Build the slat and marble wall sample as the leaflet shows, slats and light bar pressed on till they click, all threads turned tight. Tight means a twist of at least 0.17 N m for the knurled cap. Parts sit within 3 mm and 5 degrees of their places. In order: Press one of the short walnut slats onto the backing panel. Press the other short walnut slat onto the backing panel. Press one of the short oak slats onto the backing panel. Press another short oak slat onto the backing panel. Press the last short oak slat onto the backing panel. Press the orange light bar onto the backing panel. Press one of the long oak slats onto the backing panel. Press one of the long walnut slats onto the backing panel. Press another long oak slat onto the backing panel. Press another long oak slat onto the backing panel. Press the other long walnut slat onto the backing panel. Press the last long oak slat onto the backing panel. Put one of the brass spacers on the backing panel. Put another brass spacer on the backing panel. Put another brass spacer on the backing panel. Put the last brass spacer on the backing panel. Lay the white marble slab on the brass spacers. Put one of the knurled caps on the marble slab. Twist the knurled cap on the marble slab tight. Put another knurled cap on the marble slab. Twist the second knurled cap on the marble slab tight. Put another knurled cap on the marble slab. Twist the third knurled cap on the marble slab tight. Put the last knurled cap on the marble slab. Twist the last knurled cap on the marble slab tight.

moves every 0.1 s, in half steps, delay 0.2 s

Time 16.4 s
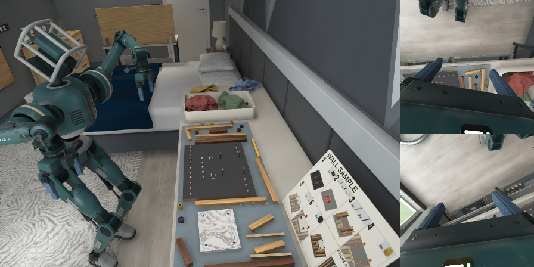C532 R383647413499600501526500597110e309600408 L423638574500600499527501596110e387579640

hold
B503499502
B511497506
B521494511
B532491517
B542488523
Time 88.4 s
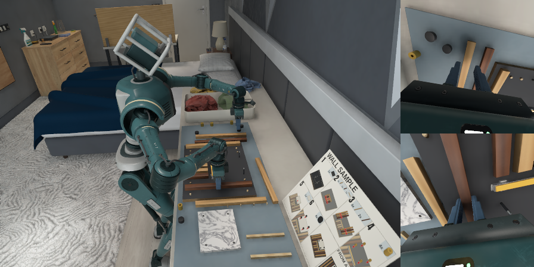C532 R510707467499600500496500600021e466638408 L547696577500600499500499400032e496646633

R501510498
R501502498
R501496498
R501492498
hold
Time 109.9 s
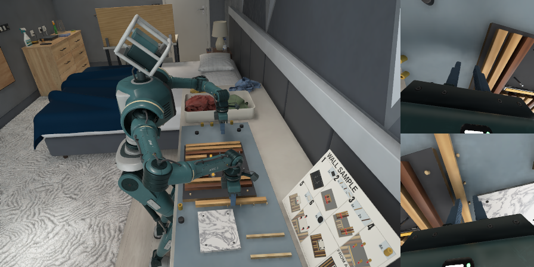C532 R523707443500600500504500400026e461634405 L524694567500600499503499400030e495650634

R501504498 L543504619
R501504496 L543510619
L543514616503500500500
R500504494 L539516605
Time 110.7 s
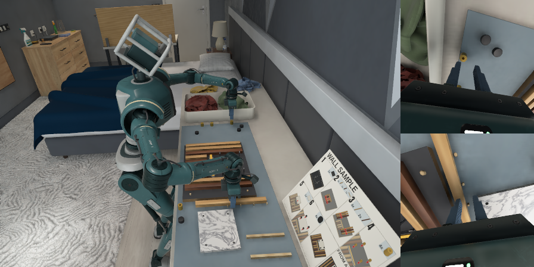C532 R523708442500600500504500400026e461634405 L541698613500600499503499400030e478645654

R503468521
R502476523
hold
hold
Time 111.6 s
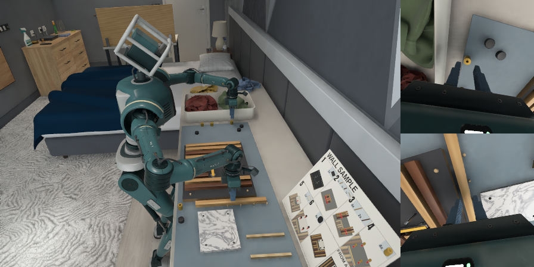C532 R524702446499600500504500400026e462633406 L542698614500600499503499400030e478644654

R500520500
R500518500
R500516500
R500516500
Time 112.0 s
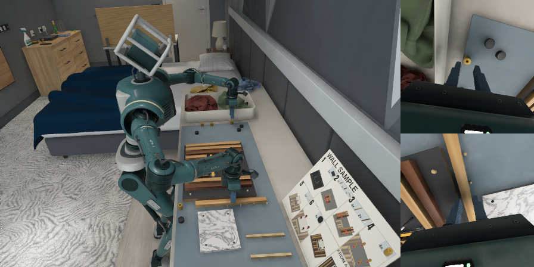C532 R524707446499600500504500400026e463635406 L542698614500600499503499400030e478644654

R500514500
R500512500
R500510500
R500506500
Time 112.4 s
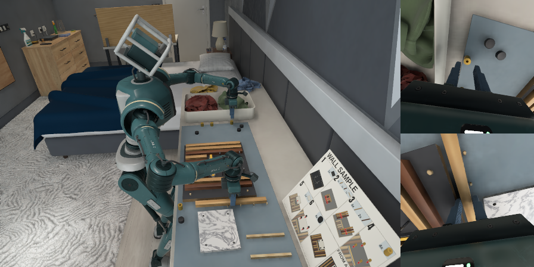C532 R524710446499600500504500400026e464635406 L542698614500600499503499400030e478644654

hold
hold
R500500500500500500474
hold
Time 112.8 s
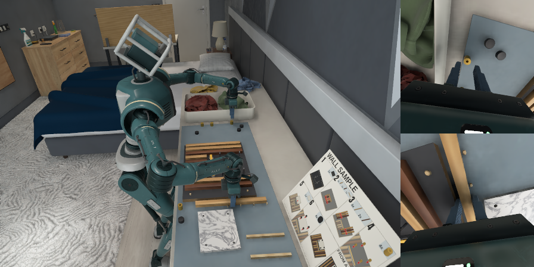C532 R524711446499600500504500400026e464636406 L542698614500600499503499400030e478644654

hold
hold
R500488500
R500466500
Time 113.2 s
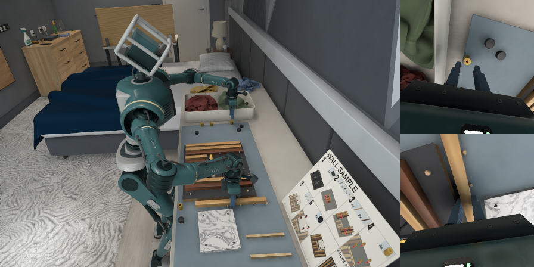C532 R524711446499600500504500400021e464636406 L542698614500600499503499400030e478644654

R490450512
R468446534
R454458547
R450480549
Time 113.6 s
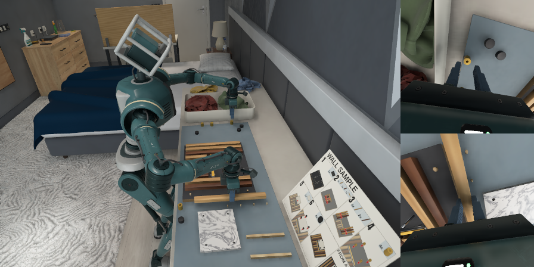C532 R522704448500600500504500400021e463634406 L542698614500600499503499400030e478644654

R460504540
R476520524502502501500
R490522512e504498501
R496512505
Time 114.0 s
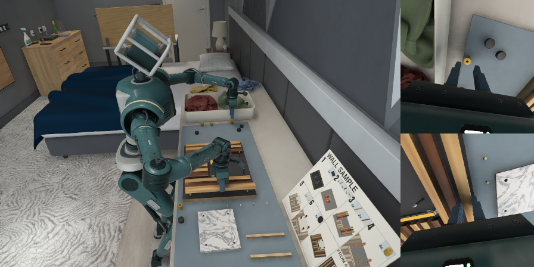C532 R513701457499600500504500400021e460633405 L542698614500600499503499400030e478644654

hold
hold
hold
R498504499
R500508500
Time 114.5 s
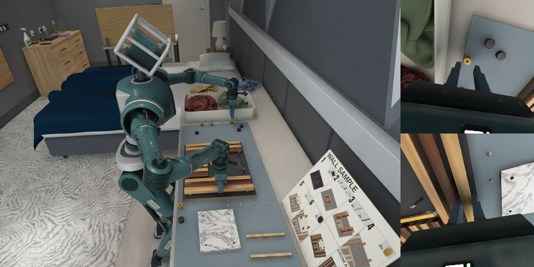C532 R512703458499600501503501400021e461633405 L542698614500600499503499400030e478644654

R500508500
R500508500
R500510500
R500510500
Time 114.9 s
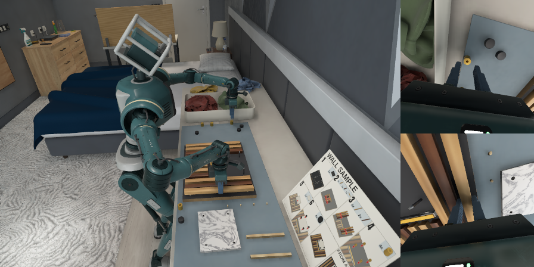C532 R512705458499600501503501400021e461634405 L542698614500600499503499400030e478644654

hold
hold
hold
R500504500
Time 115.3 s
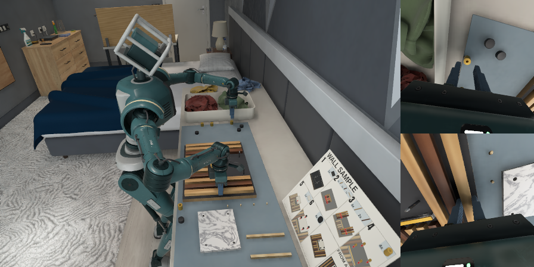C532 R512707458499600500503500400021e462634406 L542698614500600499503499400030e478644654

R500508500
R500514500
R500520500 L500500500
R500522500500500500500
R500518500
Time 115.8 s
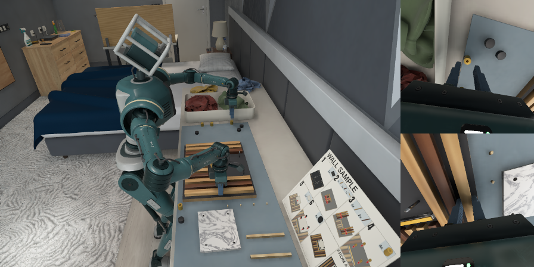C532 R512707458499600500503500400021e462634406 L542698615500600499503499400030e478644654

R500512500
R500502500
R500498500
R500494500
R500492500
